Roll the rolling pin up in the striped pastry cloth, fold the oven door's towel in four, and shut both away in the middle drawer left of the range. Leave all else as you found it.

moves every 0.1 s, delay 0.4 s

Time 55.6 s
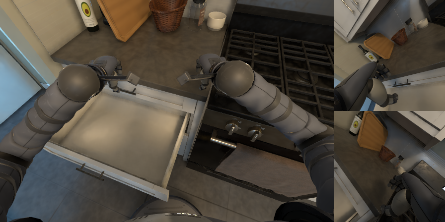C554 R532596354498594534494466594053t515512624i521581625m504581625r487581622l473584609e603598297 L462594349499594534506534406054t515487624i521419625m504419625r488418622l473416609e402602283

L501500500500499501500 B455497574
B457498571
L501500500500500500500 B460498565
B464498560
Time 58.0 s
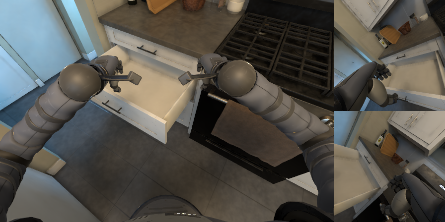C554 R533595354498594534494465594054t515512624i521581625m504581625r487581622l473584609e604598297 L462594349498594534506534406054t515487624i521419625m504419625r488418622l473416609e402602284

B495501491
R497501502 L497501501500499500500 B504501493
B514501482
R501501502 L501501502 B524500465
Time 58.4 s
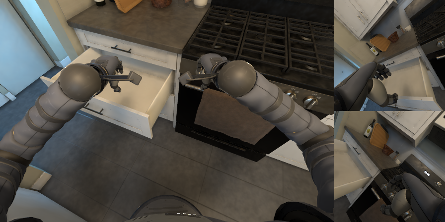C554 R533595354498594535494465594054t515512624i521581625m504581625r487581622l473584609e604598297 L462594349498594534506534406054t515487624i521419625m504419625r488418622l473416609e402602284

L503501504 B532499449
B539499439
R502501501 L502500502500501500500 B544498433
B547498427
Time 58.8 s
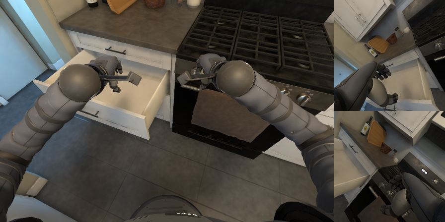C554 R533595354498594535494465594054t515512624i521581625m504581625r487581622l473584609e605598298 L462594349498594535507535406054t515487624i521419625m504419625r488418622l473416609e403602284

B549497424
R502500500 L502500500 B548497425
R502500500 B544497430
B539498439
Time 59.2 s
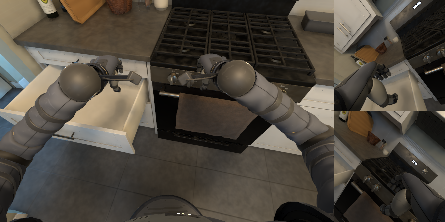C554 R533595354498594534494465594054t515512624i521581625m504581625r487581622l473584609e604598297 L462594349499594535506535406054t515487624i521419625m504419625r488418622l473416609e402602283

L499499497 B533498449
B525499461
B515499476
R499499498
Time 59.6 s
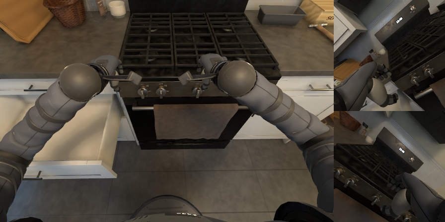C555 R533596354498594534494466594054t515512624i521581625m504581625r487581622l473584609e604598296 L462594349498594534506534406054t515487624i521419625m504419625r488418622l473416609e402602283

R498498497 L498498496
R498498497500500500500
L499500499500499500500
R500501502
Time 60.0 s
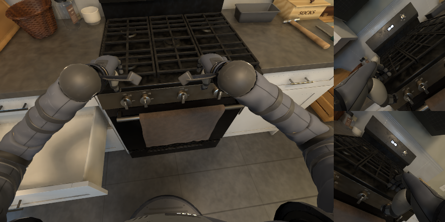C555 R533596354498594534494466594054t515512624i521581625m504581625r487581622l473584609e604598295 L462594349498594534506534406054t515487624i521419625m504419625r488418622l473416609e402602282

hold
L500499500
hold
hold
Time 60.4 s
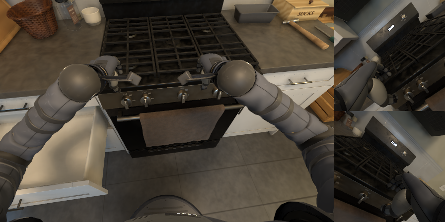C554 R533595354498594534494466594054t515512624i521581625m504581625r487581622l473584609e604598297 L462594349498594534507534406054t515487624i521419625m504419625r488418622l473416609e402602283

hold
R512518498505499501500 L515518496505499501500
R524534496510498501500 L529536491510498501500
R530541493512497501500 L536542487512497501500
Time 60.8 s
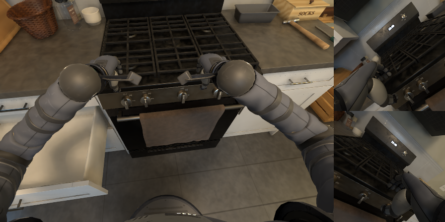C554 R532595354498594534494466594054t515512624i521581625m504581625r487581622l473584609e604598297 L462594349498594534507534406054t515487624i521419625m504419625r488418622l473416609e402602284

R530540493513497501500 L536541487512497502500
R527541493513497501500e532493447 L534543488512498502500e521525483
R525541495512498502500e525492453 L532543489513498501500e520522483
R522541496513498502500e514498459 L529542491513498501500e519520482
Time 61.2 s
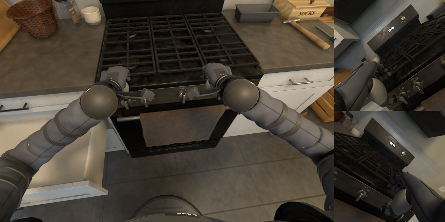C554 R540607353496589545492455589054t515512624i521581625m504581625r487582622l473584609e616601281 L471606347496589545509545411054t515487624i521419625m504419625r488418622l473416609e407611278

R520540497514498501500 L525541492514498501500e518517483
R516540497515498501500 L520541494515498502500e515514485
R512540499516499502500 L515540497516499502500e514511487
R508539500517499502500 L509539499517500502500e512508490
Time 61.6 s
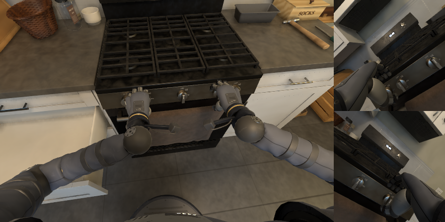C554 R552624352492579561491439579054t515512624i521581625m504581625r487582622l473584609e627599260 L486624343492579560510561421054t515487624i521419625m504419625r488418622l473416609e417621271

R504538501518500502500 L505539500517500502500e512507493
R501539503518500502500 L502539502517500502500e516507496
R499537503518499502500 L500537503517500502500e519506498
R498523502513499502500 L499524502512500502500
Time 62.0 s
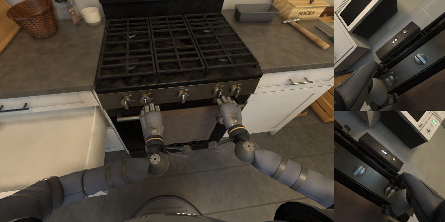C554 R557641352489563577491422562054t515512624i521581625m504581625r487582622l473584609e622607247 L492641342488563577509578438054t515487624i521419625m504419625r488418622l473416609e423626265

L500509501
hold
hold
hold
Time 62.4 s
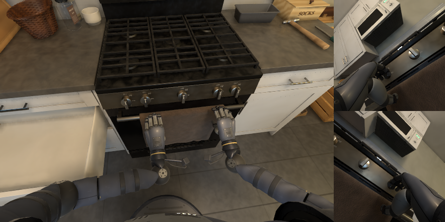C554 R557655353486543589494410542054t515512624i521581625m504581625r487582622l473584609e612617248 L493655343486543589506590458054t515487624i521419625m504419625r488418622l473416609e430628264

hold
L499500500
R499499500
L499499499
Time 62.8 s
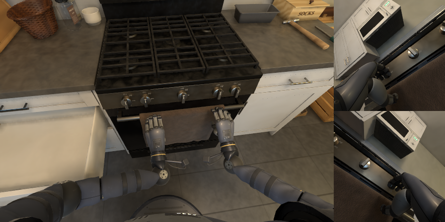C554 R557655353486542590494409542054t515512624i521581625m504581625r487582622l473584609e612617248 L493655343486542590506591458054t515487624i521419625m504419625r488418622l473416609e430628264

hold
hold
hold
R499504509 L499504509
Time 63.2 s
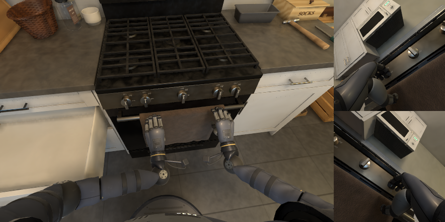C554 R557655353486542590494409542054t515512624i521581625m504581625r487582622l473584609e612618248 L493655343486542589506591458054t515487624i521419625m504419625r488418622l473416609e430628264

R497508517 L497508518
R497510521 L497510522
R497510521 L497510521
R497509520 L497509520
R497509518 L498509518
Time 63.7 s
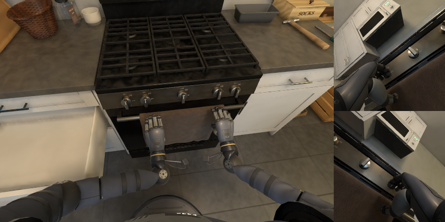C554 R557656356486542590494409542054t515512624i521581625m504581625r487582622l473584609e610619251 L492656346486542590506591458054t515487624i521419625m504419625r488418622l473416609e431628266

R499506512 L498506511
R499502504 L499502504
hold
Rt500505500i500496500m500496500r500496500l500495500 Lt500495500i500504500m500504500r500504500l500504500
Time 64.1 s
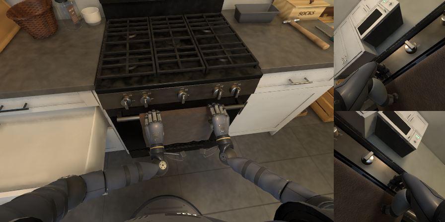C554 R555660364486542590494409542054t515512624i521581625m504581625r487582622l473584609e604621258 L491660354486542590506591458054t515487624i521419625m504419625r488418622l473416609e435627269

Ri500495500m500495500r500495500l500494500 Lt500494500i500505500m500505500r500505500l500505500
Rt500505500i500495500m500495500r500495500l500494500 Li500505500m500505500r500505500l500505500
Rt500504500i500495500m500495500r500495500l500494500 Lt500496500i500505500m500505500r500505500l500505500
Rt500504500i500495500m500495500r500495500l500494500 Lt500497500i500505500m500505500r500505500l500505500
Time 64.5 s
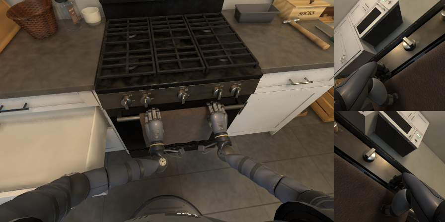C554 R555661366486542590494409542053t515512624i521581625m504581625r487581622l473583609e603622259 L491661356486542590506591458054t515487624i521419625m504419625r488418622l473416609e435627270

Rt500504500i500495500m500495500r500495500l500495500 Lt500497500i500505500m500505500r500505500l500505500
Rt500504500i500495500m500495500r500495500l500495500 Lt500497500i500505500m500505500r500505500l499505500
Rt500505500i500495500m500495500r500495500l500495500 Lt500497500i500505500m500504500r500505500l499505500
Rt500505500i500495500m500495500r500495500l500495500 Lt500497500i500505500m500505500r500505500l500505500
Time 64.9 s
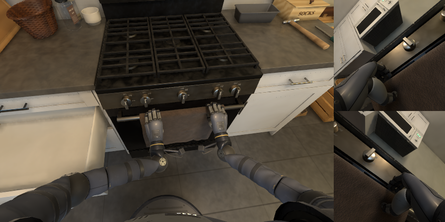C554 R555661366486542590494409542041t515518624i521574625m504574625r487575622l473575609e603622259 L491661356486542589506591458041t515481624i521426625m504426625r488425622l473423609e435627270

Rt500505500i500495500m500495500r500495500l500495500 Lt500496500i500506500m500505500r500505500l500505500
Rt500506500i500495500m500495500r500495500l500495500 L500500500t500496500i500506500m500505500r500505500l500505500
Rt500506500i500494500m500494500r500494500l500495500 Lt500496500i500507499m500506499r500505500l500505500
Rt500505499i500493499m500494499r500494500l500495500 Lt500496500i500508499m500506499r500506500l500505500
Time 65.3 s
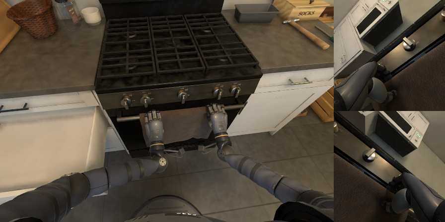C554 R555661366486542590494409542030t515522625i521568625m504568625r487568622l472568609e604622259 L491661356486542589506591458032t515478624i521431626m504431625r488432622l472429609e435627270

Rt500503499i500492499m500493499r500493499l500495500 Lt500495500i500503499m500506499r500506499l500505500
Rt500506499i500496499m500497499r501493499l500497500 Lt500494500m500506500r500507499l500505500
Rt500511498i500495498m500497498r501496499 Lt500496499i500504499m500502499
Rt501516497i500493498m500496498r501496498 Lt500491498i500507499m500503498r500503499
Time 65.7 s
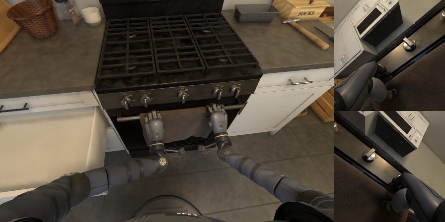C554 R555661367486542590494409542027t515523626i521565626m504565627r487564622l472562609e604622259 L491661357486542590506591458026t515476624i521434626m504435626r488436622l472436609e435627270

Rt501518496i500492498m500495498r500495498 Lt501487497i500509498m500505498r501504498l500501500
Rr500496498 Lt501485496i500510497r501505498
R500502500 L500502500r500503499
R500501499 L500502499t501487497m500505498
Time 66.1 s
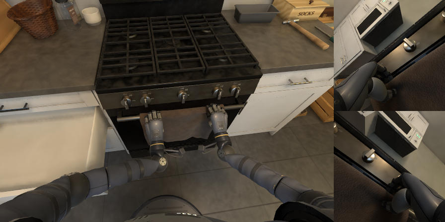C554 R555660367486542590494409541025t515523625i521563626m504564626r487562623l472558609e604622259 L491660357486542590506591459025t515475625i521436626m504436626r487438623l472441609e435627270

R501501499r501498499 L499502499i499508498r500502499
R501500499t501513497i499492498 L499501499
R501500499 L499501499l500501500
R500500499t501510497m501496499l500499500 L500500499i500506498
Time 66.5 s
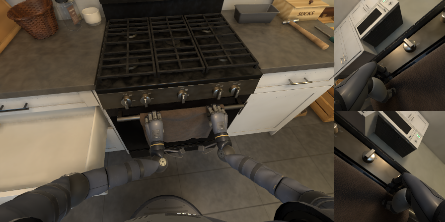C554 R555660366486542590493409542021t515527625i521563626m503563626r487561622l472558609e604621259 L491660356486542590506591459018t515471624i522438625m504437626r487440622l472442609e435627270

R500499498i500493498 L500500498m500503500
R500499498t500508498 L500500497t500495499i500506499l500501500
R501499498m500497499 L500499497t500495499
R501499497t500506499m500497499l500499500 L500499497t500495499i499506499m500502500l500502500
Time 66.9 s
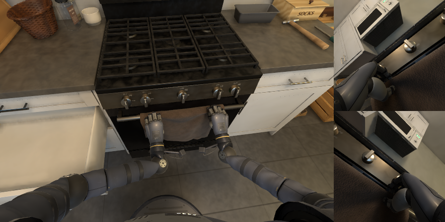C554 R555660364486542590494409542013t516533624i521560625m504562625r488560621l472558609e605621257 L491660354486542590506591458010t516465623i521441625m504440624r487441621l472442609e434627269

R501499497 L500499496t500494498m500503499l500502500
R500498497i500496499m500497500l500498500 L500498496i500506498l500502500
Rt500505499i500495499 Lt501493498
Rt500506498m500497499 Ll500501500
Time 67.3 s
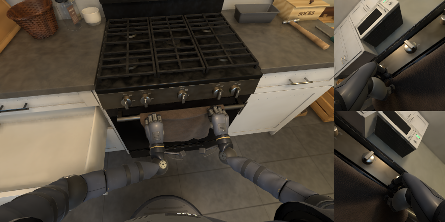C554 R555659363486542590494409542005t516538623i521557625m504559625r488560621l472557609e606621256 L491659353486542590506591458006t516463623i521443625m504442625r487441621l473444609e433628268

Ri499495498m500496499l500499500
Rt500507498i499494498l500499500 Lt500493498
R500500499
Li499506498
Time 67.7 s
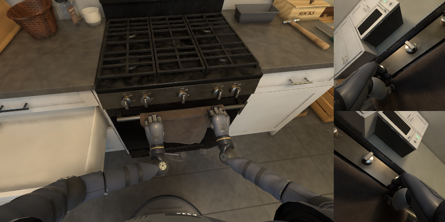C554 R556659362486542590494409542004t516538623i521556625m504558625r488560621l472555609e607620255 L491659352486542589506591458005t516463623i521444625m504443624r487441621l473446609e433628267

R500500499l500499500 L501500499m500502499
R500500499
hold
R500500499
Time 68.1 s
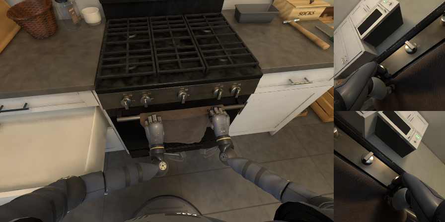C554 R556659362486542590494409542004t516538623i520556625m504557625r488560621l472554609e607620255 L491659352486542589506591458005t516463623i521444625m504443624r487441621l473446609e433628267

hold
hold
hold
hold
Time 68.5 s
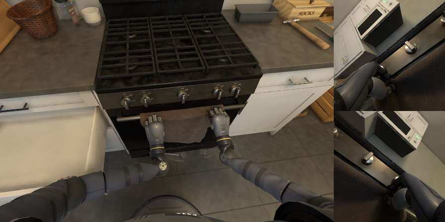C554 R556659361486542590494409542004t516538623i520556625m504557625r488560621l472553609e607620255 L492659351486542589506591458005t516463623i521444625m504443624r487441621l473446609e433628267

R501494492497500499500 L501494492497500499500
R502488485495500499500t501516494i500490496m500494497r500499500 L502488485495500499500t501485495i500510497m501504499r500501500e487499496
R503483482494500499500t503525488i499484493m500491496r500498499 L502483482494500499500t503475489i499515493m501507497r500503499l500501500
R503481484494500499500t503527487i499483493r500498499 L502480484494500499500t503473488i499517493m501508497
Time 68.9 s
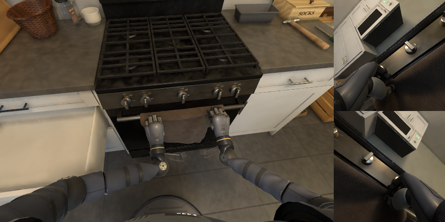C554 R556659361486542590494409542004t516538623i520556625m504557625r488560621l472553609e607620255 L492659351486542589506591458005t516463623i521444625m504443624r487441621l473446609e433628267

R502477488494500499500 L501477488494500499500t503473487m500508497l500501500
R501472491495500500500m501492496l501499500 L501473491495500500500t503473487r501501500l500501500
R500466493495500500500t504527487i500482493m501491496 L500467494495500500500t502472487i496517493m500509497l500502500
R498463496495500499500l500499500 L499463496495500499500i496518493r500501500e490495504
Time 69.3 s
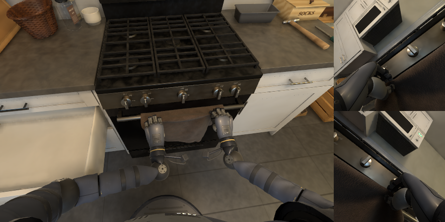C554 R557653355487550586492414550001t515539623i519556625m503556625r488558620l472553609e614616248 L493653345487550585508586450003t516462623i521445625m504444624r487444620l473447609e427627265

R495460499495500499500l500499500 L495459500496501499500t503471486i498519492m501509496l500502500e488493508
R491457503496501499500t503529486i499482492m501491496l500499500 L490458505496501500500i500520492m501509496l500502500e487491510
R486457506497501500500l500499500 L485457509497501500500t502470486r500501500e485489511
R481458507498502500500m501491496 L481457511498501499500t502469486e482487511
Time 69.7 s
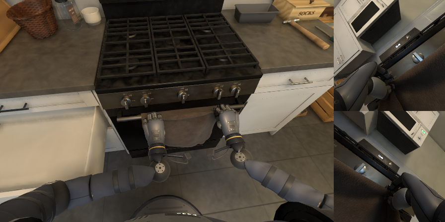C554 R557639351488557581491418556001t516539623i520555626m504555625r488557620l473552609e620610244 L493639342488557581509582443002t515462623i519445626m504446625r488445620l473449609e423626265

R477458508 L477458513499502499500m501509496l500501500e477484511
R473459509499502500500 L473459514500502500500r500501500e474480511
R471459510500503500500 L470459516500502500500t502468485m500510496
R470459510500503500500 L469458516500503500500i495520491
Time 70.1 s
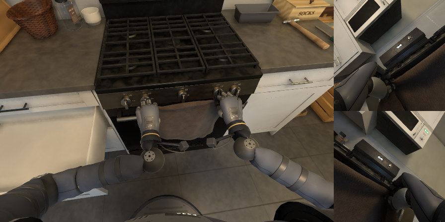C554 R551621353489561579492421560001t515539623i517555625m504555625r488557620l472551609e622608250 L487621345489561578508579439002t517463624i524447626m504446625r488446620l473451609e416621269

R473458510501502500500e472509541 L472458515501503500500r500501500
R476456509502502500500e474504541 L476456513502502500500m501510495e477474510
R481455507502502500500e474500538 L481454511503501500500t502467484i496521491e483475512
R486453506503501500500m501491496e476496536 L485453509504501500500r500501500e487477513
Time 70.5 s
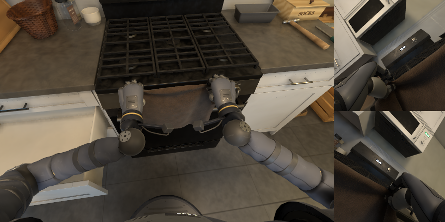C554 R539603357492562578494421561001t514539623i517555625m504555625r488557620l472551609e612613265 L475603351493562578506579438001t518463624i524446626m503447626r488447620l473451609e404612273

R490451504505501500500e481492534 L490451507504501501500e493480515
R494449503506501500500e484487532 L493449505505500501500m502510495e498481517
R498448503506500501500e487484530 L497448503506500500500r500501500e502481519
R500447502506500501500e489481529 L499447502507500500500e504480521
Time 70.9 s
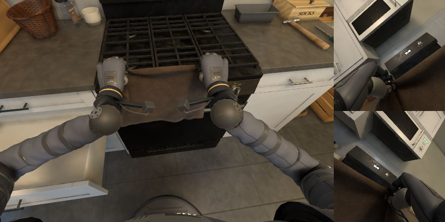C554 R530583361494559581496419559001t514539623i517555625m504555625r488557620l472551609e601613281 L466583356495559581504581442001t517463624i523447626m503447625r488448620l473451609e397602278

R500447501506500501500e489478529 L500447502507500500500e506479522
R500446502507500500500e489476528 L500447502506500500500r500501500e507477521
R500447502507500500500e489474527 L500447502506500501500e507476521
R500451502506500500500i503481492e490474524 L500450501507500501500i496522490r500501500e507476519
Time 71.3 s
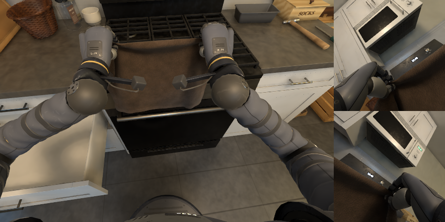C554 R529561362495552585497414552001t514539623i517555625m504555625r488557620l472551609e595607295 L464561358494552585503586449001t517463624i523446627m505447626r488449620l473451609e397593286

R500469500504500500500 L500469500r500501500
hold
R500499500l500499500 L500499500r500501500
hold
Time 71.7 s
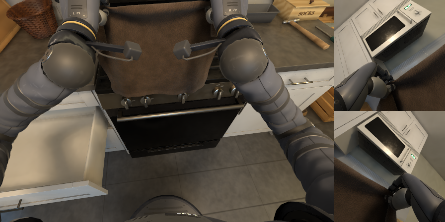C554 R528538363494544590497410544001t514539623i517555625m504555625r488557620l472551609e590596307 L464538359494543590502590457001t517463624i523446627m505447626r488450620l473451609e400583295

Lr500501500
Lr500501500
hold
Lr500501500
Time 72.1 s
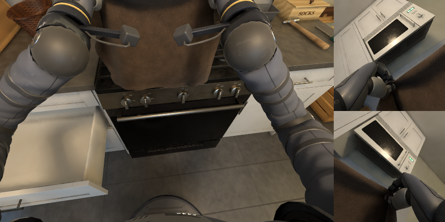C554 R528535363495542590497409542001t515539623i517555626m504555625r488557620l472550609e589594308 L464535359494542590503591458001t517463624i523446627m505447626r488451620l473451609e400582296

Lr500501500
hold
Lr500501500
Lr500501500
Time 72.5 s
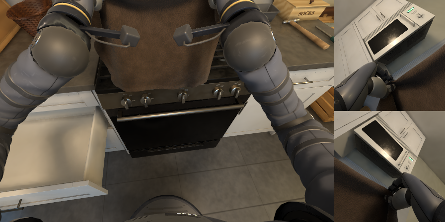C554 R528535363495542590497409542001t515539623i517555626m504555625r488557620l472550609e589594308 L464535359494542590503591458001t517463624i523446627m505447626r488452620l473451609e400582296

hold
Lr500502499
hold
B497500504
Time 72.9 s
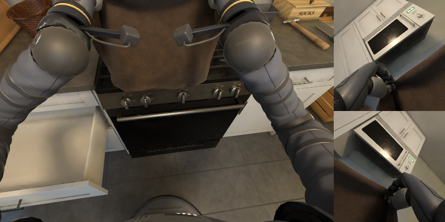C554 R528535363495542590497409542001t515539623i517555626m504555625r488557620l472550609e589594308 L464535359494542590503591458001t517463624i523446627m505447626r488453620l473451609e400582296

B492500513
B485500522
L498498496 B477499530
R498498496 L498498496 B470499537
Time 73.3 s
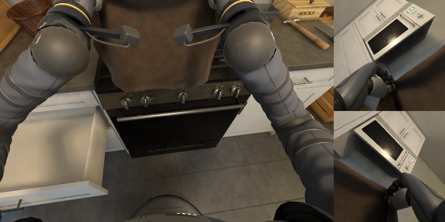C554 R528535363494542590497409542001t515539623i517555626m504555625r488557620l472550609e589594308 L464535359494542590502591458001t517463624i523446627m505447626r488455619l473451609e400582295

B465499544
L500499497 B461499552
B456498560
R499499499 B452498567
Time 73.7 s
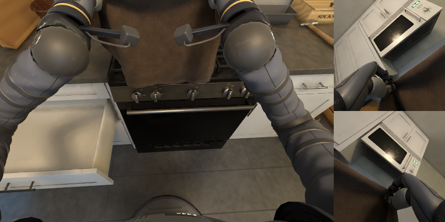C554 R528535363494543590497409542001t515539623i517555626m504555625r488557620l472550609e589594307 L464535359494542590503591458001t517463624i523446627m505447626r488455619l473451609e400582295

R498499498500499500500 B450498572
L499499497 B448497576
B447497579
B447497579
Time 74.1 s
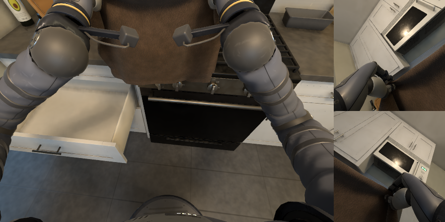C554 R528535363495543590497409542001t515539623i517556626m504555625r488557620l472550609e589594307 L464535359494542590503591458001t517463624i523446627m505447626r488455619l473451609e400582295

R501499499 B449497577
B450497575
B453497571
R502500500 B457497565
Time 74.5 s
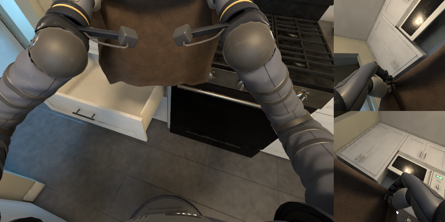C554 R528535363494543590497409542001t515539623i517556626m504555625r488557620l472550609e589594308 L463535359494542590503591458001t517463624i523446627m505447626r488455619l473451609e400582295

B462498558
L502500502 B467498549
B473498541
R502501501 B479499531
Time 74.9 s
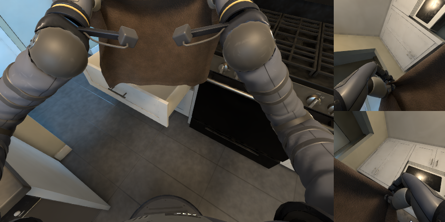C554 R528535363494542590497409542001t516540623i517556626m504554625r488557620l472550609e589594309 L463535359494542590503591458001t516463624i523446627m505447626r488455619l473451609e400582296

L501500501 B486499519
B493499510
R503500502 L503501502 B499499506
L502501503 B502499511
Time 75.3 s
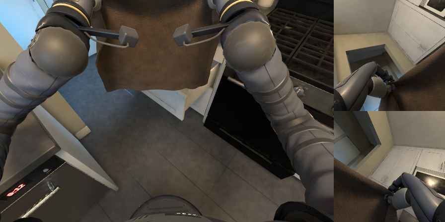C554 R528535363494542590497409542000t516540623i517556626m504554625r488557620l472550609e590594308 L464535359494542591503591458001t516463624i523447627m505447626r488455619l473451609e400582296

B504500521
R498500500 B506500531
L497499498 B508500539
R498500500 L498500499 B510500547
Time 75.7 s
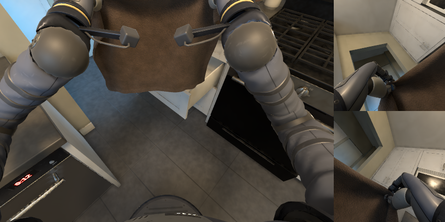C554 R528535363494543590497409542000t516540623i517556626m504554625r488557620l472550609e589594308 L464535359494542590502591458001t516463624i523447627m505447626r488455619l473451609e400582296

B511500555
L499500501 B513500562
L498500500 B514500568
R498499499 L498500499 B515501574
